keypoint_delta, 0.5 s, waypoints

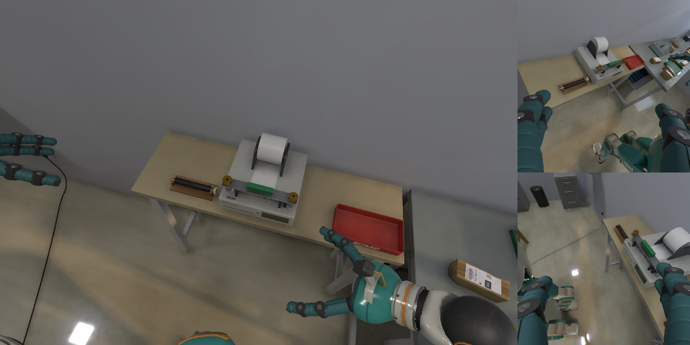R 120 504 122, -67 60 43, 51 -6 86, 126, tips 0 -75 146, 12 74 147, -12 74 147. L -371 418 288, 74 62 27, 56 -35 -75, 126, tips 0 75 145, 12 -74 147, -12 -74 147. Base. Camera 1586, 3 84 55, 100 -4 0

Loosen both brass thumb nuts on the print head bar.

R499500505500500498500502499 L500501505499501498499502497 B575543602
